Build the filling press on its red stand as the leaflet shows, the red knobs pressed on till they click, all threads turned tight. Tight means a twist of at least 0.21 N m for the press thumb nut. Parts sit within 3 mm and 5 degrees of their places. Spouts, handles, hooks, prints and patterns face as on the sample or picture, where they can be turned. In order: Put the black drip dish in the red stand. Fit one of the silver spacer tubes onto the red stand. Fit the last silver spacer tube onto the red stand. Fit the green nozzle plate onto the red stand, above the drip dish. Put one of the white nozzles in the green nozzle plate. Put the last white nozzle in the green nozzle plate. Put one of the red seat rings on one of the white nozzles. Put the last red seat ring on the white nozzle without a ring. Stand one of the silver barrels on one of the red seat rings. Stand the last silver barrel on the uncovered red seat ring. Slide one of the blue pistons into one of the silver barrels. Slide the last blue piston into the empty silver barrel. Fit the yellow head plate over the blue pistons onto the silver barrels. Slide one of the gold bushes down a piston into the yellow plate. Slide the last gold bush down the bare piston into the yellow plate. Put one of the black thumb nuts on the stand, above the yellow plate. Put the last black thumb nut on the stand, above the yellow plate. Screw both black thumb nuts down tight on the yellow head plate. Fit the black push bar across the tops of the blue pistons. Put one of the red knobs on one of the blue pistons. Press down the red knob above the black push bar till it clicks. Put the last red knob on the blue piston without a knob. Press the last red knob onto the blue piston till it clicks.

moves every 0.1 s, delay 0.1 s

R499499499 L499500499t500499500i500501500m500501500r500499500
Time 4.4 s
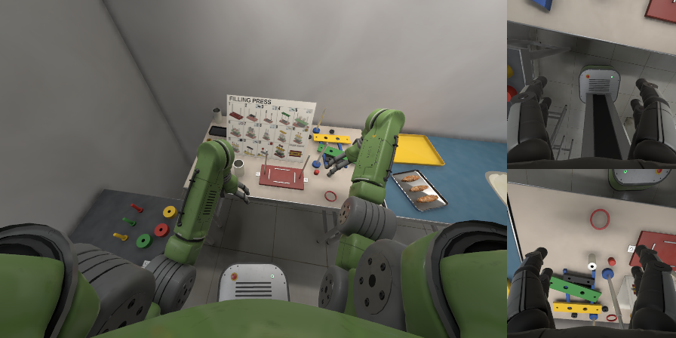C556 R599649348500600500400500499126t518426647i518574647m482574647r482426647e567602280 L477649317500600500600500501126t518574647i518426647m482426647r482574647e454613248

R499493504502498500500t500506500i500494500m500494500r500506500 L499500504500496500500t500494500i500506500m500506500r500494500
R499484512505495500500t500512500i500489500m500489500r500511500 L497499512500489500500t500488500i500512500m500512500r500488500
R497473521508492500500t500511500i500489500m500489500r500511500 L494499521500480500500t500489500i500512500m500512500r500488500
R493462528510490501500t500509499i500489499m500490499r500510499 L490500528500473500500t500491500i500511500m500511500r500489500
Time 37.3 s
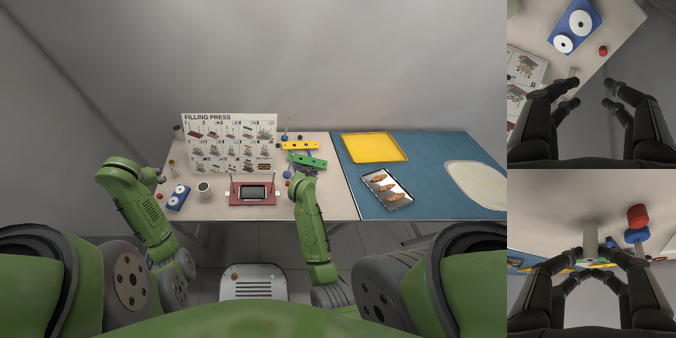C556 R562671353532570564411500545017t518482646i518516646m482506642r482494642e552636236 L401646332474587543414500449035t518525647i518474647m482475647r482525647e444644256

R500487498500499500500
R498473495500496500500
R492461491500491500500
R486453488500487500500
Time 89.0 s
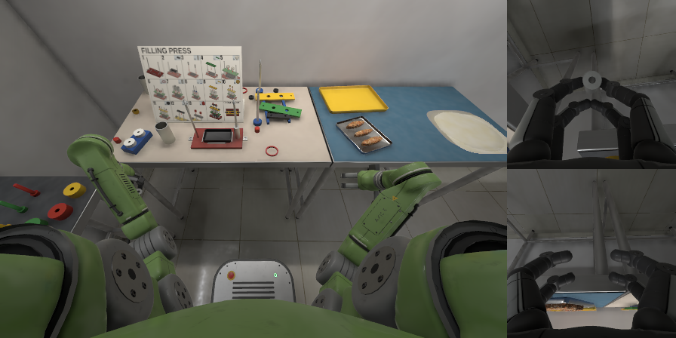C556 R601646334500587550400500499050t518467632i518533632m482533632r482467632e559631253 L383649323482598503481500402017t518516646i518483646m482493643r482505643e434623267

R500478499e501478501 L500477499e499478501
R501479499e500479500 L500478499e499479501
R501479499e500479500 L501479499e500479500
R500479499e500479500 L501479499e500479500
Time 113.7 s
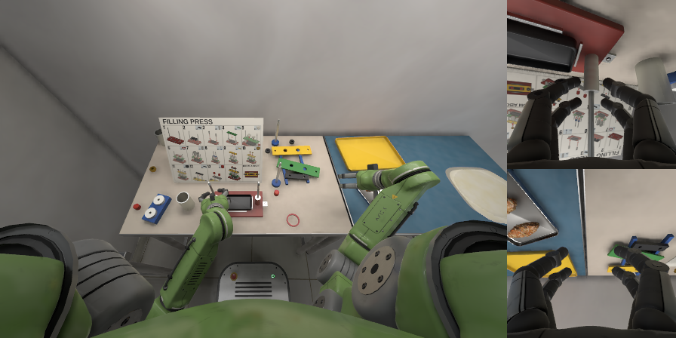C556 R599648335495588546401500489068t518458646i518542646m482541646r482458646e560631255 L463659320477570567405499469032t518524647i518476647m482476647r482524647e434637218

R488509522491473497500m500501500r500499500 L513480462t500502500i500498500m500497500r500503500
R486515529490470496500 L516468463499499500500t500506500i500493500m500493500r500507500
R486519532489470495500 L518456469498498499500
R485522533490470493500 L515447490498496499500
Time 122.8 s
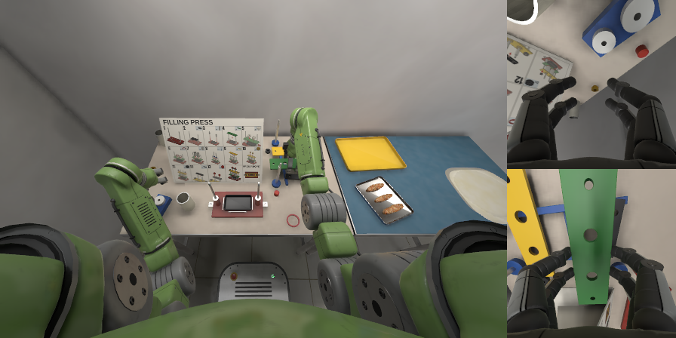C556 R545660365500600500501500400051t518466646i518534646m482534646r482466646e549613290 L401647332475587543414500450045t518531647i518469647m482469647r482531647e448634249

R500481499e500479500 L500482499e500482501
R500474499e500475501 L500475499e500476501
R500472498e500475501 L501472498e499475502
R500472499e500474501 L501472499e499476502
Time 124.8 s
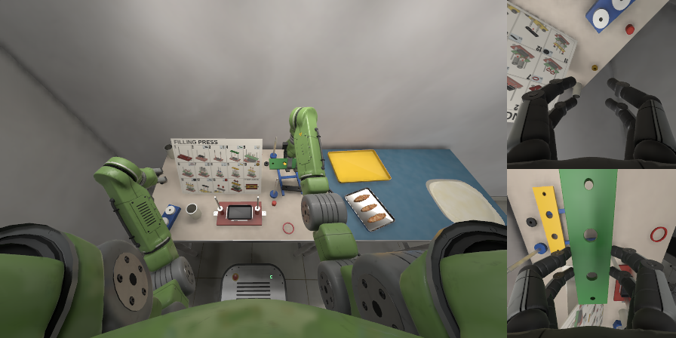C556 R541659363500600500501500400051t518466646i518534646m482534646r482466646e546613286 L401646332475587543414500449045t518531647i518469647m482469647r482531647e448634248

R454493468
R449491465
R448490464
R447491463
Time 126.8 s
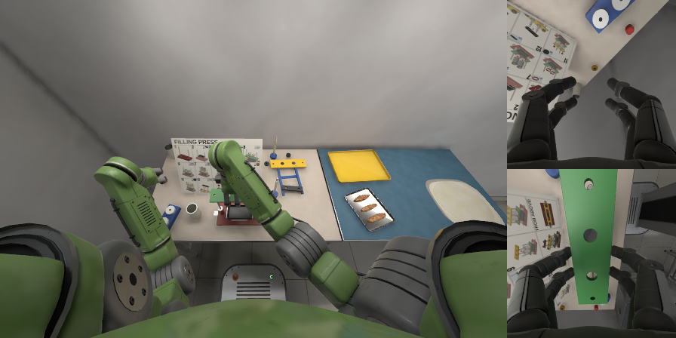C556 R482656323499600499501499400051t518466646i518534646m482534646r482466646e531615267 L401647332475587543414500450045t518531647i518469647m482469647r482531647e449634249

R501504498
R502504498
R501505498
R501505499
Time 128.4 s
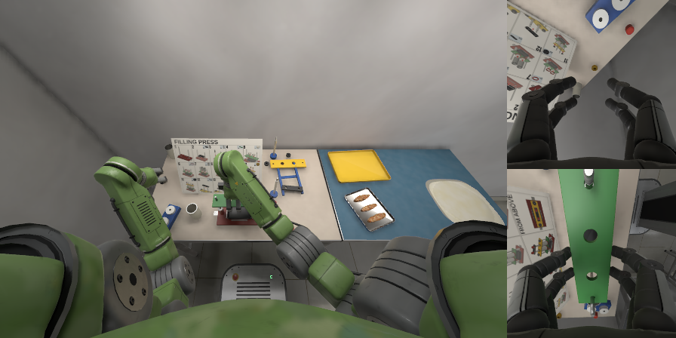C556 R482671322498600499501499400051t518466646i518534646m482534646r482466646e533624265 L401647332475587543414500450045t518531647i518469647m482469647r482531647e448634249

R501537499501500503500
R501533499
R501526499500499502500
R501517499
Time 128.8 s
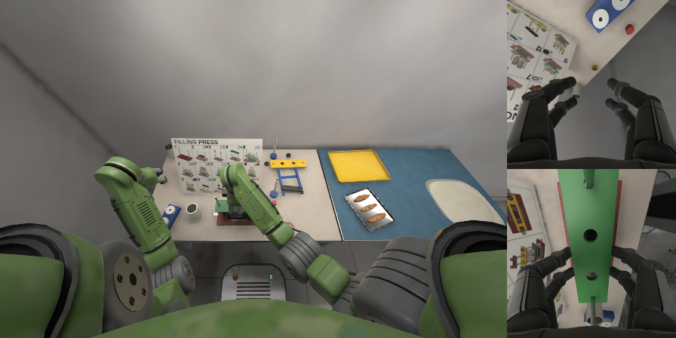C556 R482687322495600499501499400051t518466646i518534646m482534646r482466646e534630264 L401646332475587543414500450045t518531647i518469647m482469647r482531647e448634249

R501508499
hold
L501499500
hold
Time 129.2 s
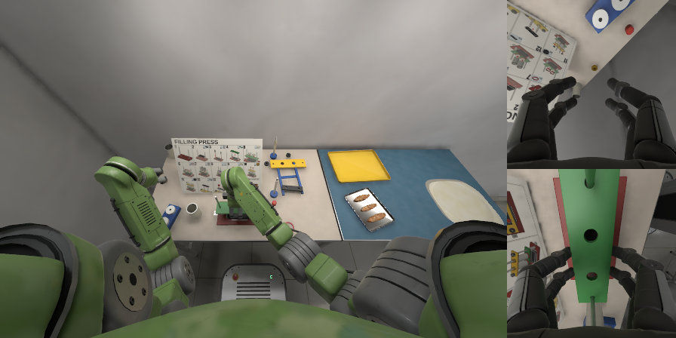C556 R482689323496600499501499400051t518466646i518534646m482534646r482466646e534631264 L401647333475587543414500450045t518531647i518469647m482469647r482531647e449634250

hold
hold
hold
hold
hold
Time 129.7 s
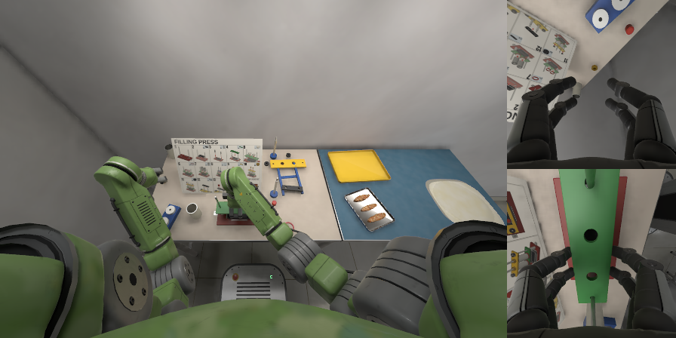C556 R482689323496600499501499400051t518467646i518534646m482534646r482466646e534631264 L401646333475587543414500450045t518531647i518469647m482469647r482531647e448634250

R501504499t500517496i500474493m500474493r500526493
Rt500506499i500491499m500491499r500509499
Rt500499500i500500501m500501500r500499500
Rt500499500i500501500m500501500r500499500
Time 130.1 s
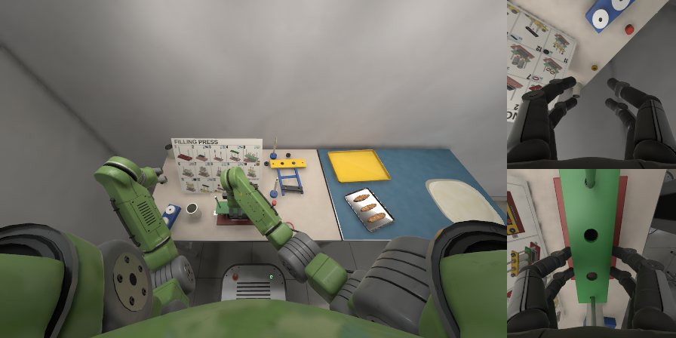C556 R482690323496600499501499400053t518466646i518535647m482535646r482465646e534631265 L401646333475587543414500450045t518531647i518469647m482469647r482531647e448634250

Rt500498500i500501500m500501500r500498500
Rt500498500i500502500m500502500r500498500
Rt500495500i500504500m500505500r500495500
Ri500504500m500505500
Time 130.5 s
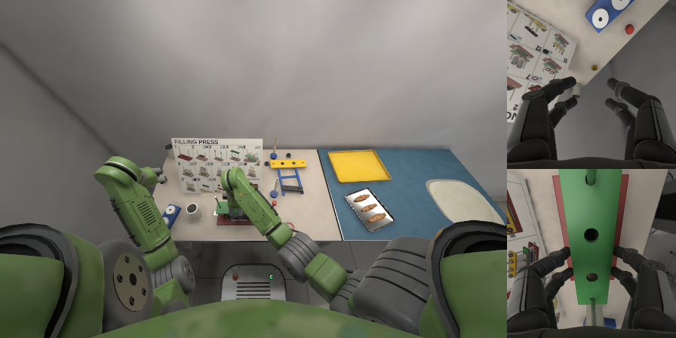C556 R482690323496600499501499400059t518463646i518538647m482538646r482463646e534631264 L401647332475587543414500450045t518531647i518469647m482469647r482531647e449634249

Rm500503500
hold
hold
hold
R504486499501501502500 L503502497497505499500
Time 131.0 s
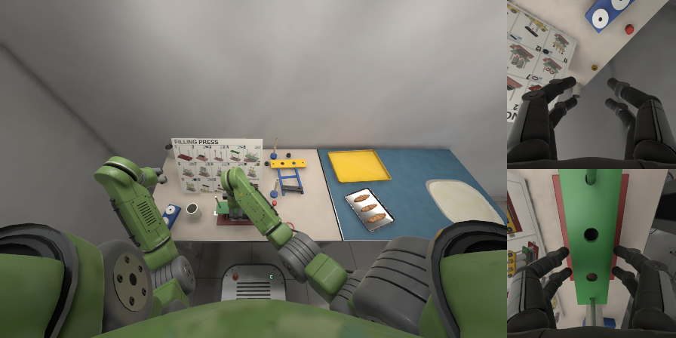C556 R482690323496600499502499400065t518460646i518541647m482541646r482459646e534631264 L401646332475587543414500450045t518531647i518469647m482469647r482531647e449634249

R505473501501503503500 L504508494494511497500
R511463511500511505500 L501522491491517496500
R518461523500520507500 L497537489488521495500
R527464533501527508500 L495548489485523496500
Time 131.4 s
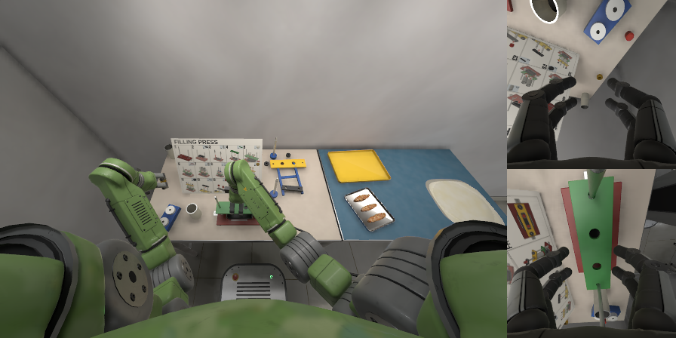C556 R486676328489599501485499401065t518460646i518541647m482541646r482459646e536628265 L401656329489593535404500471045t518531647i518469647m482469647r482531647e446633251

R536469538501531508500 L494552490484524497500
R543472538502532508500 L495552491484524499500
R547472534504531508500 L498549493485523500500
R550472528505529507500 L501543494487520501500
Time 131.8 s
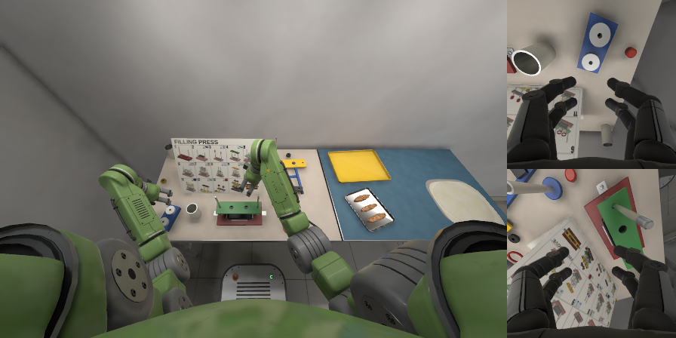C556 R503664344479597512442497418065t518460646i518541647m482541646r482459646e542627268 L399679325502599513400501507045t518531647i518469647m482469647r482531647e443633255

R552471523505527505500 L502535495489516502500
R554471518505525504500e513495500 L503526496493511503500
R555471513505524503500e513495498 L503519498496507502500
R556471508505522503500e513496498 L501510499498504501500
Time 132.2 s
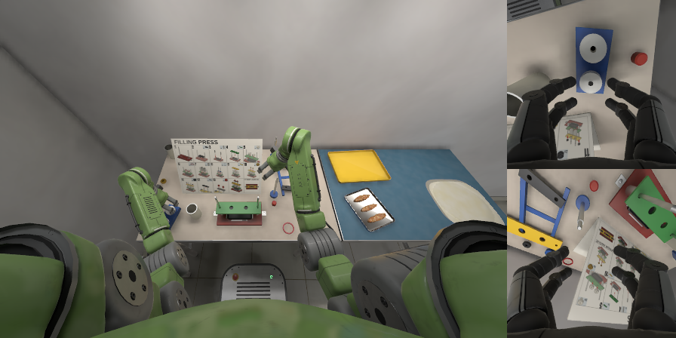C556 R526651353479594527416497446065t518460646i518541647m482541646r482459646e548626268 L400693323500600500403500525045t518531647i518469647m482469647r482531647e442635258

R557471505505519502500e513496499
R558472501505517501500e513493497 Le500500500
R558472497504516500500
R558474492503514500500
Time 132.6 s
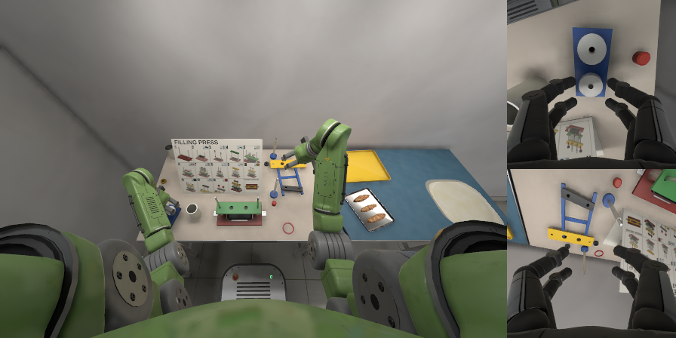C556 R551639355485591538404497471065t518460646i518541647m482541646r482459646e554624266 L400694323500600500404500526045t518531647i518469647m482469647r482531647e441635259

R559475490504512500500
R558477487503510500500
R558478485502509500500
R558480482502508500500
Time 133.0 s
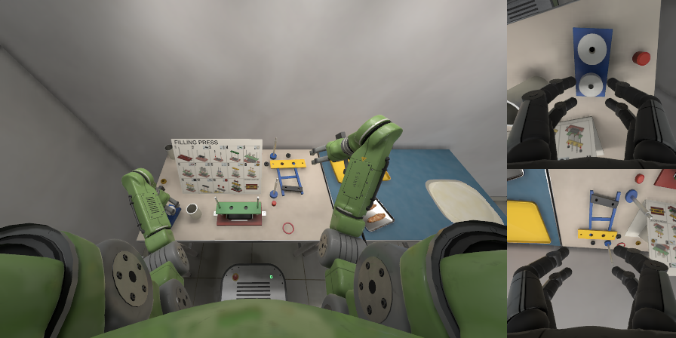C556 R577629350491589545401497486065t518460646i518541647m482541646r482459646e560621266 L400694323500600500404500526045t518531647i518469647m482469647r482531647e441635259

R559483480502507499500
R558487478502505499500
R556490476502504499500
R550495477501504499500
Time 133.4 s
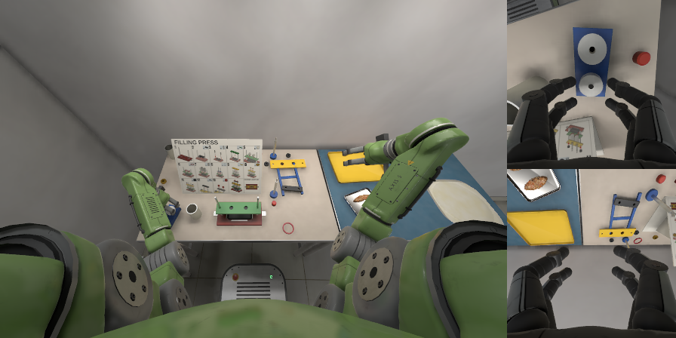C556 R602623341495587548400497495065t518460646i518541647m482541646r482459646e568617264 L400694323500600500404500526045t518531647i518469647m482469647r482531647e441635259

R542500480501503499500
R530506485501502499500
R519508490501502499500
R508506494
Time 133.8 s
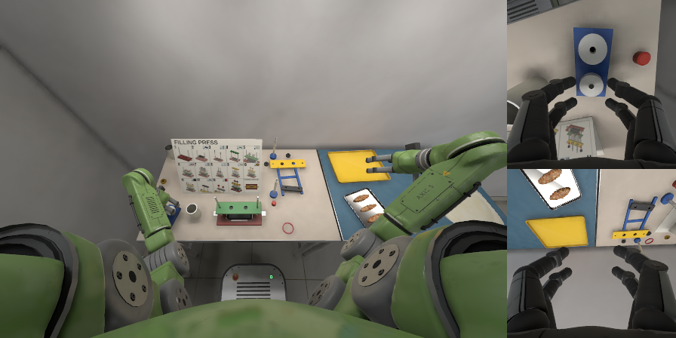C556 R616625335497587550400497498065t518460646i518541647m482541646r482459646e572617263 L399694324500600500404500526045t518531647i518469647m482469647r482531647e441635259

R502502497
hold
hold
hold
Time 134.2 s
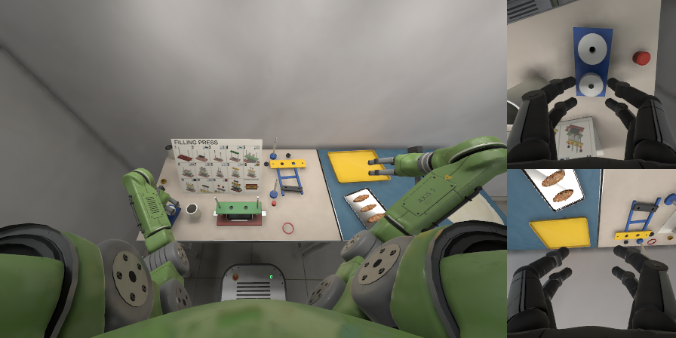C556 R617625334498587550400498499065t518460646i518541647m482541646r482459646e573618262 L400694324500600500404500526045t518531647i518469647m482469647r482531647e441635259

hold
L500506498
L500512498
L500514498500499500500
L500512499
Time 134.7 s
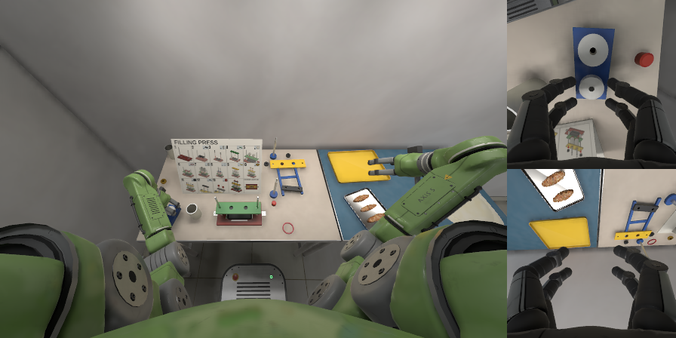C556 R617625334498587550400498499065t518460646i518541647m482541646r482459646e572618262 L400697323500600500403500526045t518531647i518469647m482469647r482531647e441636259

L500507499
hold
hold
Lt500497500i500503500m500503500r500497500
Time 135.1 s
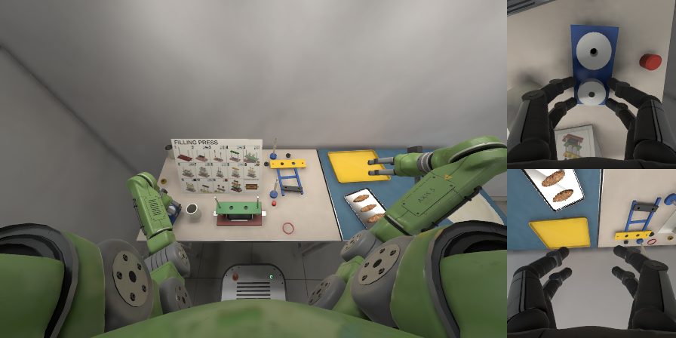C556 R617625334498587550400498499065t518460646i518541647m482541646r482459646e573618262 L400700323500600500403500525045t518530647i518469647m482469647r482531647e441637259

Lt500491500i500509500m500509500r500491500
Lt500488500i500512500m500512500r500488500
Lt500488500i500512500m500499500r500501500
Lt500497499i500504499m500504499r500495499
Lt500496498i500508497m500510497r500489497
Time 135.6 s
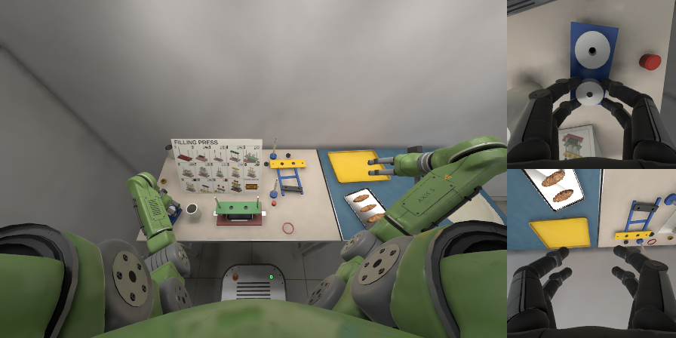C556 R617625334498587550400498499065t518460646i518541647m482541646r482459646e573618262 L400700323500600500403500525022t518518647i518480647m482476647r482525647e442637258

Lt500493497i500511496m500516496r500483496
Lt500494498i500508497m500511497r500489497
Lt500494498i500509497m500511497r500490497
Lt500493498i500510497m500513496r500488496
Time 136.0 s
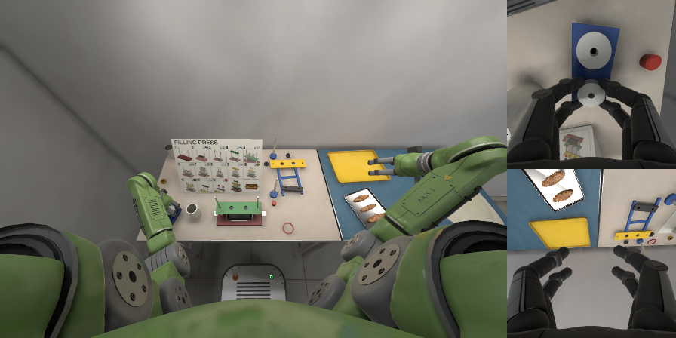C556 R617625334498587550400498499065t518460646i518541647m482541646r482459646e573618262 L400700323500600500403500525017t518516646i518483645m482480646r482519646e441637258

Lt500492498i500511497m500514496r500487496
hold
Rt500495502i500505501m500505501r500495501 Lt500492497i500511496
Rt500485503i500516502m500516502r500484502
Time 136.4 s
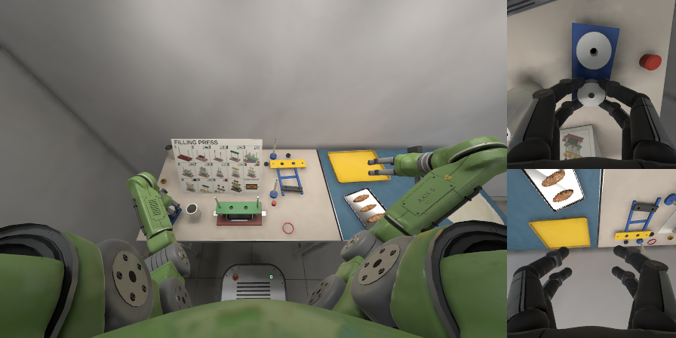C556 R617625334498587550400498499067t518458647i518542647m482542647r482459647e573618262 L400700323500600500403500525016t519516646i518483646m482481646r482519646e441637259

Rt500475502i500526501m500526501r500474501
Rt500476500i500527499m500527499r500473499
Rt500480497i500519498m500519498r500481498
Rt500490497
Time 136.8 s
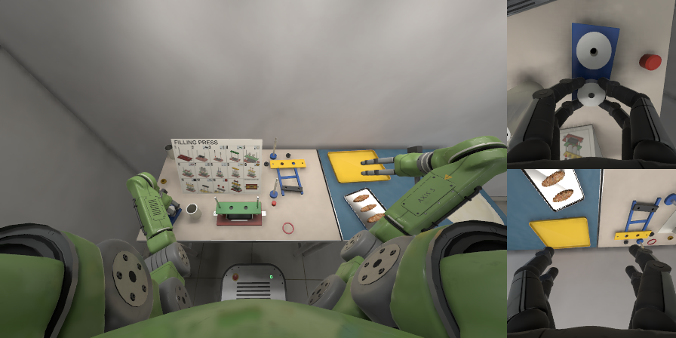C556 R617625334498587550400498499124t519430648i518571648m482571647r482429647e573618262 L400700323500600500403500525016t519516646i518483646m482481646r482519646e441637258

hold
Rt500499500
hold
Rt500506501i500497500m500497500r500503500 L500497499
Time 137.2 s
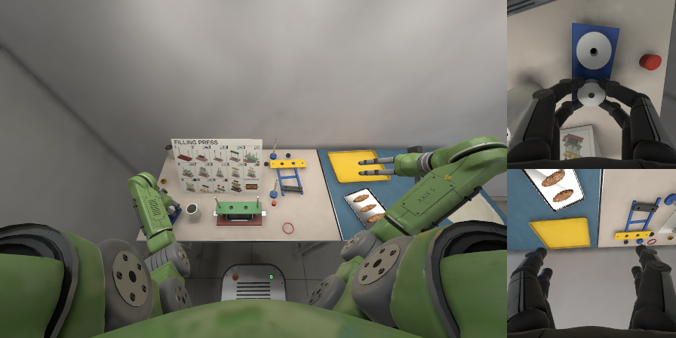C556 R617625334498587550400498499126t519426646i518574647m482574646r482426647e572618262 L400700323500600500403500525016t519516646i518483646m482481646r482519646e441637258

Rt500512500i500491500m500491500r500509500 L500487499
Rt500512500i500489500m500488500r500512500 L502475500500501500500
Rt500509500i500489500m500489500r500511500 L514469504500505500500
Rt500506500i500490500m500489500r500511500 L528468510500509500500t499492497i501512496m501514495r501487496
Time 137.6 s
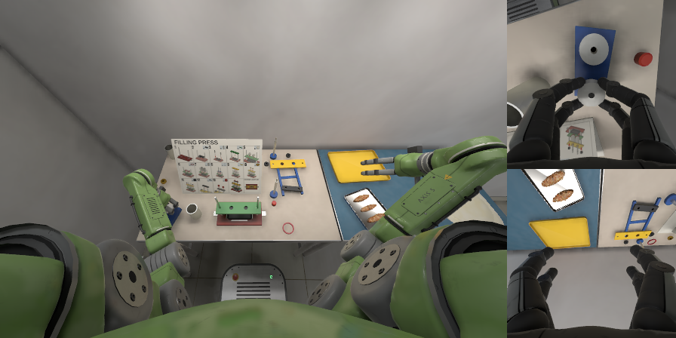C556 R617625334498587550400498499107t519439647i518563647m482562647r482438647e573618262 L402691324500600500404500528016t519516646i518483646m482481646r482519646e442635258

Rt500505500i500490500m500489500r500511500 L542471517500512500500t499491496i501514494m501516494r501485494
Rt500505500i500490500m500489500r500511500 L551475522500513499500t499489495i501516493m501518493r501483493
Rt500506500i500490500m500489500r500511500 L556479523500514499500i501517493m501519493r501482493
Rt500507500i500490499m500489496r500511496 L558482523500514499500i501516493m501519492r501482493
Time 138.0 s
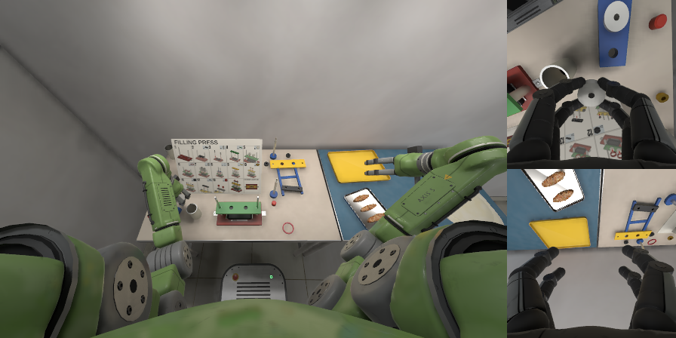C556 R617625334498587550400498499089t519446647i518551647m482549647r482451647e572618263 L423680333499600500411499546015t519516645i518484645m482481646r482518646e446631261

Rt500507500i500489495m500488492r500511492 L559485521500515499500i501516493m501519492r501482493
Rt500508499i500489490m500488486r500512486 L559487518500516499500
Rt500508496i500489486m500495493r500504493 L561490511500518499500
Rt500509493i500496493m500496493r500504493 L563493503500520499500
